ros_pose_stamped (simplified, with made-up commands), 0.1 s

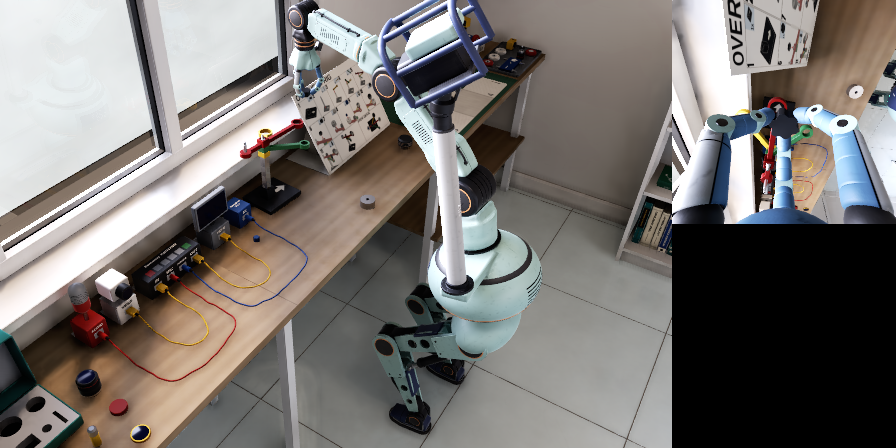R 571 -53 326, 3 -2 -100, -91 41 -4, 25, tips 0 -21 145, 18 10 145, -18 10 146. Base. Camera -558 1460 1309, 43 -65 -63, -83 -55 0
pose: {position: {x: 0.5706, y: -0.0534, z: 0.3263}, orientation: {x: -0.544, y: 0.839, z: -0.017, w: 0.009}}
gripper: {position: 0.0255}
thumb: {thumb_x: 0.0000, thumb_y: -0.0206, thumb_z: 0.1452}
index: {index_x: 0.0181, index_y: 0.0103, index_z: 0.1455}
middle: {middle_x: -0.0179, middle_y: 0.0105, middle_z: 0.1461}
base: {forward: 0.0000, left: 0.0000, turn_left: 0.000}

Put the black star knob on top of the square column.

pose: {position: {x: 0.5706, y: -0.0538, z: 0.3263}, orientation: {x: -0.544, y: 0.839, z: -0.016, w: 0.009}}
gripper: {position: 0.0106}
thumb: {thumb_x: 0.0000, thumb_y: 0.0027, thumb_z: 0.1323}
index: {index_x: -0.0127, index_y: -0.0041, index_z: 0.1255}
middle: {middle_x: 0.0139, middle_y: -0.0078, middle_z: 0.1222}
base: {forward: 0.0026, left: 0.0273, turn_left: 0.000}
